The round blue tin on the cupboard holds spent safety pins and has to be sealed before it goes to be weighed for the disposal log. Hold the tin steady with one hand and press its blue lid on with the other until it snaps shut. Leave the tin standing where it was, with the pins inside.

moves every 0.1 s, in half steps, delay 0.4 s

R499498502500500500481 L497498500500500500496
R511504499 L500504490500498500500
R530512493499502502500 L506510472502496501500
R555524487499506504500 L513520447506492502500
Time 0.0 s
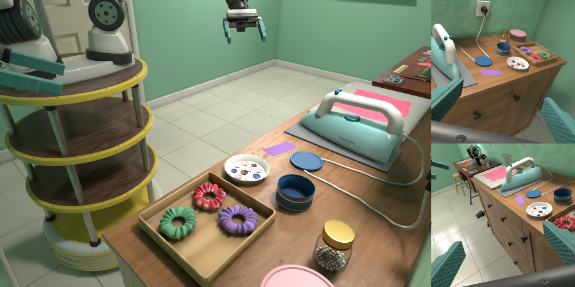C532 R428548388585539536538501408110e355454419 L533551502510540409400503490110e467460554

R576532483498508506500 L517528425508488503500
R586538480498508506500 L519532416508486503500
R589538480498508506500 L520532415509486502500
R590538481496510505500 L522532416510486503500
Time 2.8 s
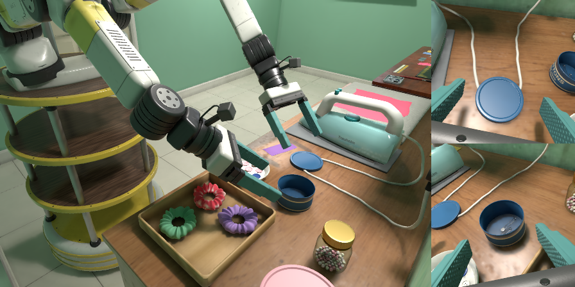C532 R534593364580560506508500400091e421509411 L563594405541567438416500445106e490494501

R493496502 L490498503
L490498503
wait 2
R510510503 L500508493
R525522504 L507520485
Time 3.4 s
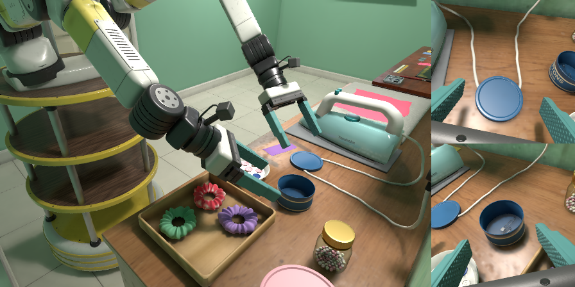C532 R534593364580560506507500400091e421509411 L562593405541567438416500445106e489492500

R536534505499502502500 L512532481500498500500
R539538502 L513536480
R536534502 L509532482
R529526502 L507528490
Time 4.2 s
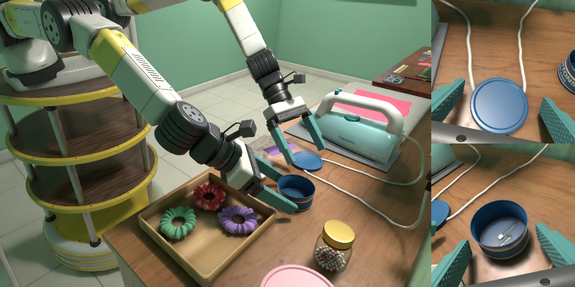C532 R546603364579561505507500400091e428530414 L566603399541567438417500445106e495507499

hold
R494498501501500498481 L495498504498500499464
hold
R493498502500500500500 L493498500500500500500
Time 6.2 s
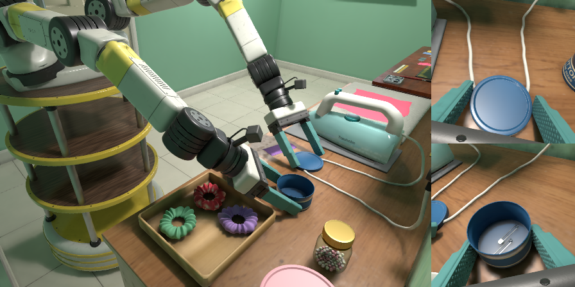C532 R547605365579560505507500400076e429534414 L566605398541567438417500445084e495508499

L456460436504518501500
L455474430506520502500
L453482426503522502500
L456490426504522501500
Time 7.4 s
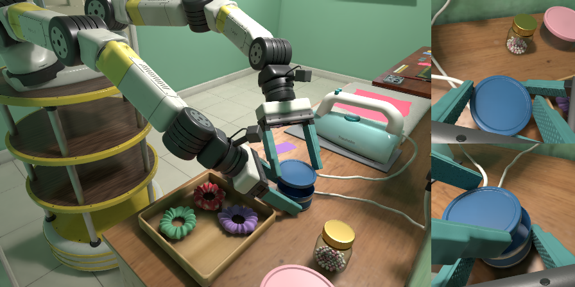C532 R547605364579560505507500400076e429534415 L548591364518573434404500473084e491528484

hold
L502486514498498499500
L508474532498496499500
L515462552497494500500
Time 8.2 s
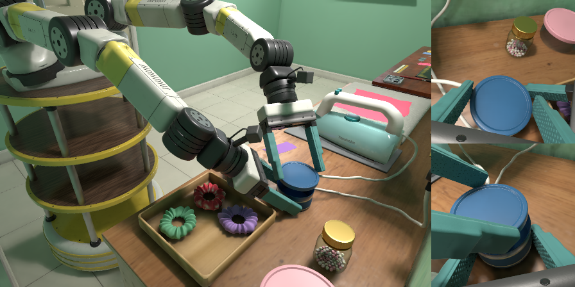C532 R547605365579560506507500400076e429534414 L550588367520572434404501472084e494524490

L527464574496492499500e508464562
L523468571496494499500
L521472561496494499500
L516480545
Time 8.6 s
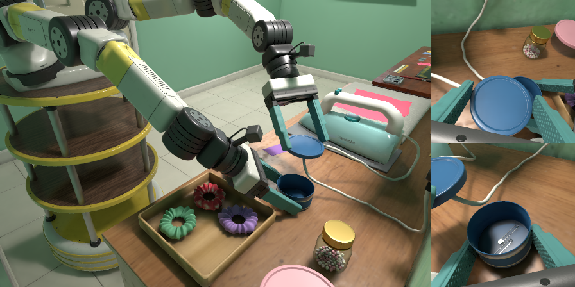C532 R547605365580560506507500400076e429534414 L556579382525570433406500465084e499513507

L508486529498496499500
L502492514
hold
hold
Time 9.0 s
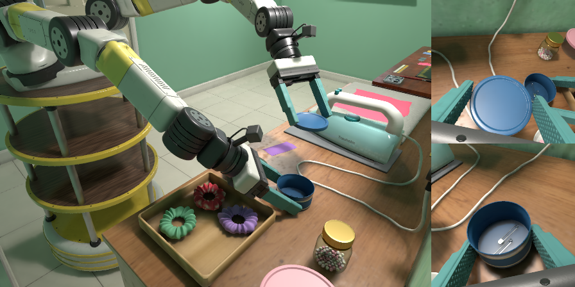C532 R547605365579560506507500400076e429534414 L562572397529567432408500460084e499507519

hold
hold
hold
L498496499
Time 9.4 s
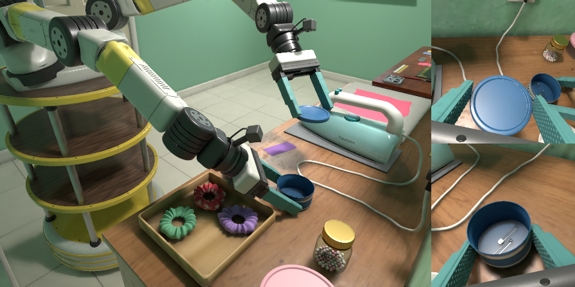C532 R547605365579560505507500400076e429534415 L563571400530567432409500459084e499505521

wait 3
L488506483503502500500
L478516463504504501500
L470528441504506501500
L462536428504508501500
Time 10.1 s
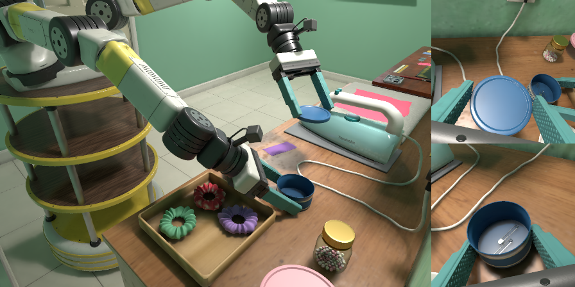C532 R547605365579560505507500400076e429534414 L564571399530567432409500459084e499505521

L459540423504510501500
L459538423504510501500
L462538425504510501500
L465536428504510501500
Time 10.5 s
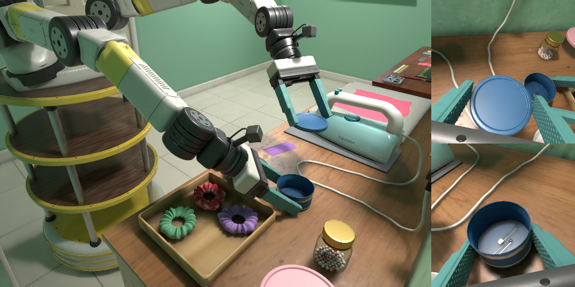C532 R547605365579560505507500400076e429534415 L559576389527569433407500463084e499511509

L476532439504506501500
L487528452503504500500
L493520470
L499512484500502500500
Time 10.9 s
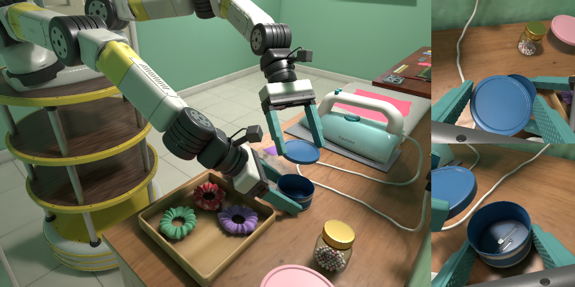C532 R547605365579560505507500400076e429534414 L551585372520572433404500471084e495522493

L501504496
hold
hold
hold
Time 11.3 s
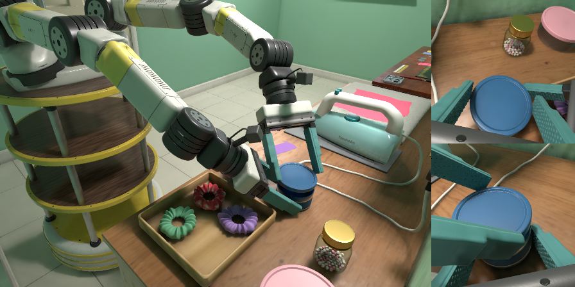C532 R547605365579560505507500400076e429534414 L549591363518573434404500474084e490529482

L497496500
hold
L496502502
L496508505
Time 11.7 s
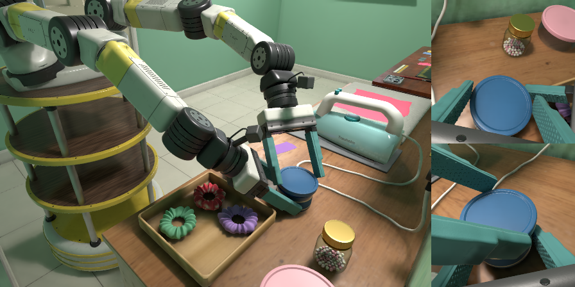C532 R547605364580560505507500400076e429534414 L549592362518573434403500474084e490530482

L498512506
L496508505
L495504506
L494502511
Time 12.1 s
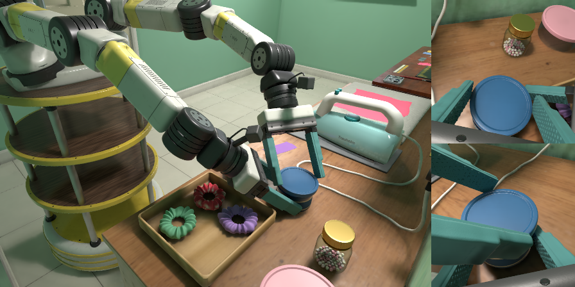C532 R547605365580560505507500400076e429534415 L549593362518573434403500474084e490531481

L494500511498498499500
L495500506494500498500
L496500505491500498500
L496502505490500497500
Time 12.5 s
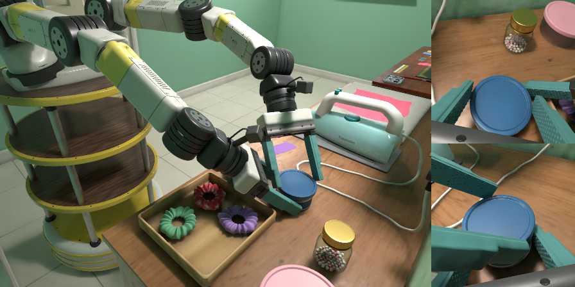C532 R547605365579560506507500400076e429534414 L549595363518573434403500474084e491531483

L496502502492500497500
L497502500
L497502500
hold
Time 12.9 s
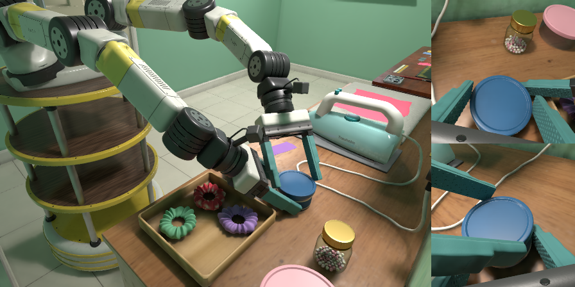C532 R547605365579561506507500400076e429534414 L549595363519568429404500474084e494531488

hold
L496508502
L496514502
L496522502
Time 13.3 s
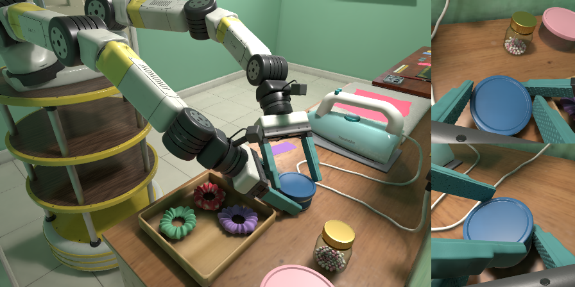C532 R547605365580560506507500400076e429534414 L549596363520567429404500474084e494532488

L496528502
L496534502
L496536502
L496536502
hold
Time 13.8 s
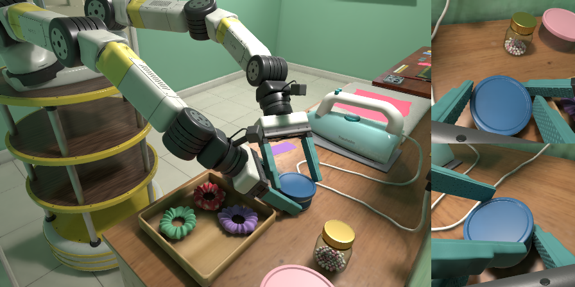C532 R547605365580560505507500400076e429535415 L549596363520566428404500474084e494532488

hold
L496516502
L496500502504500501510
L496498502
hold
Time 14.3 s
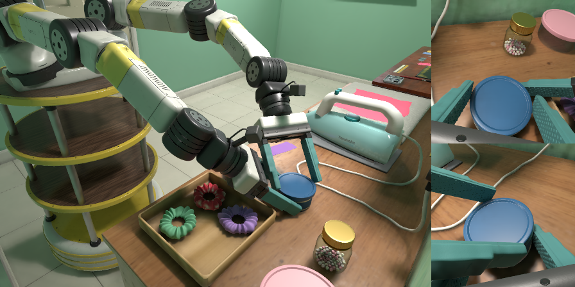C532 R547605365580560505507500400076e429535415 L549596363520565427404500474084e494533489

hold
hold
hold
R495498504500500500511 L498494503
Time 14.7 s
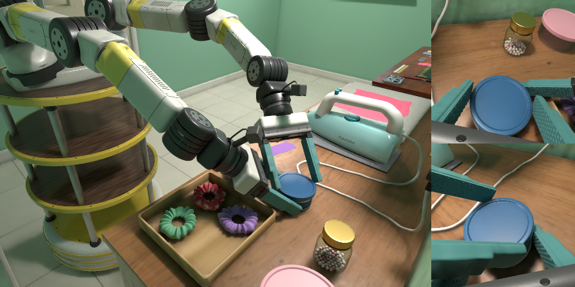C532 R547605364579560506507501400076e429534414 L549596363519566428403500474090e494532489

L495482509
L492468517
R495496504 L490452530
L485440542
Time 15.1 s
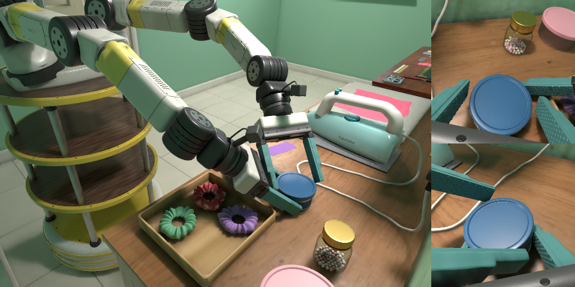C532 R547605365579560506507500400076e429534414 L549596363519567428403500474094e494532488

L483434555
R493496502 L481434561
R486486502 L480440558
R474474500 L481450551e500450546
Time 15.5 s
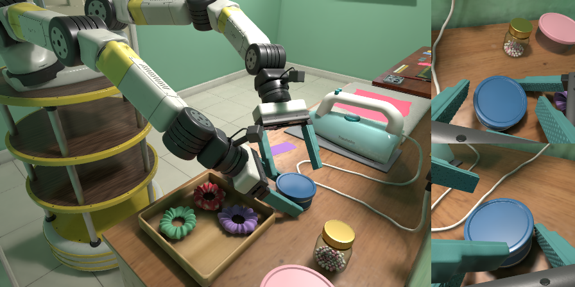C532 R547605365579561506507500400087e429534415 L547587369520567428404500473094e497522497

R458458498 L486464537
R444448497 L492476524
R432444496e467406490 L493488512
R427446497
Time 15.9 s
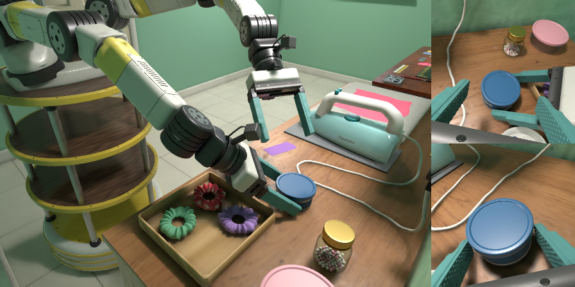C532 R545602365580560505507500400087e428527414 L544574382520567428404500473094e498506510

R428450495 L497498500
R437458497
R454470500
R470480500
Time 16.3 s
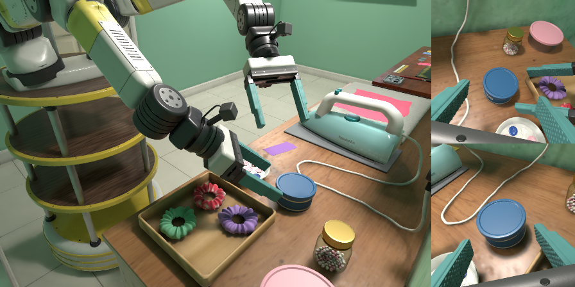C532 R531591364580560505506500400087e420505411 L543571385520567428404500474094e498503514

R484490501
L499498502
R497498500
hold
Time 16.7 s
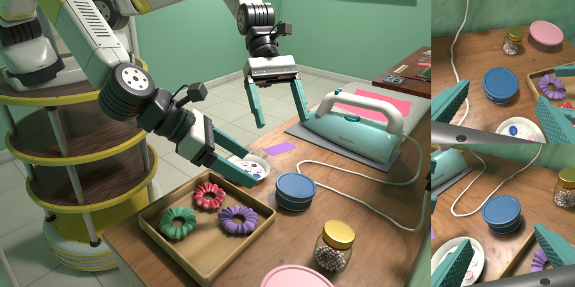C532 R521584363580560505507500400087e413494410 L543571385519567428404500474094e498504514

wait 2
R500498500
hold
R500500500
hold
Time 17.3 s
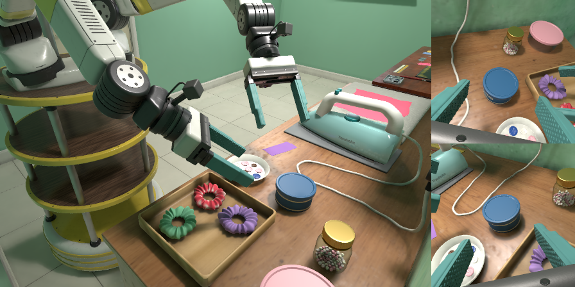C532 R521584363579560505507500400087e412493410 L543571385519567428403500474094e498504514

R499498502 L499498502
hold
hold
hold
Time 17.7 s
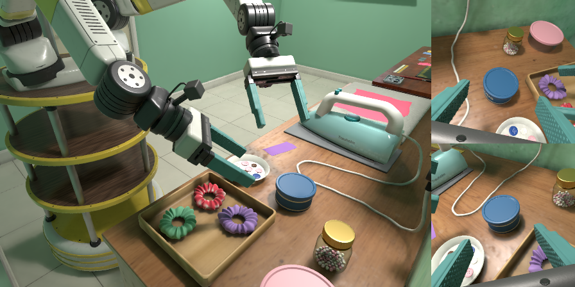C532 R521584363579561506507500400087e413494410 L543571385520567428404500474094e498504514

hold
hold
hold
hold
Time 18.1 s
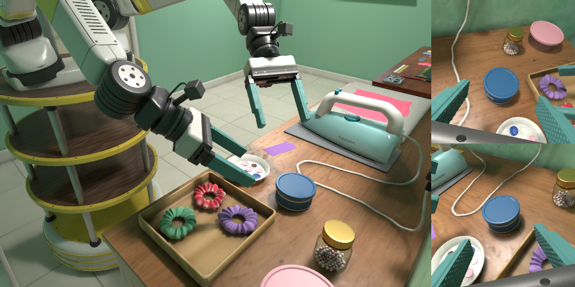C532 R521584363579560505507500400087e413494410 L543571385520567428404500474094e498504514

hold
hold
hold
hold
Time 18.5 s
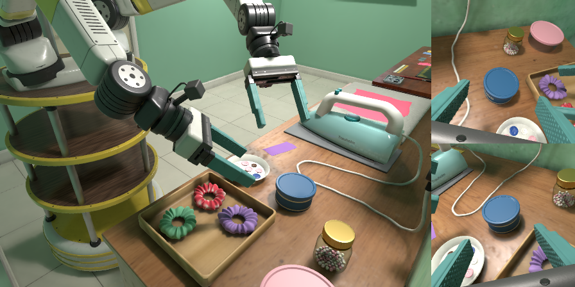C532 R521584363579560505507500400087e413494410 L543571385520567428404500474094e498504514

done
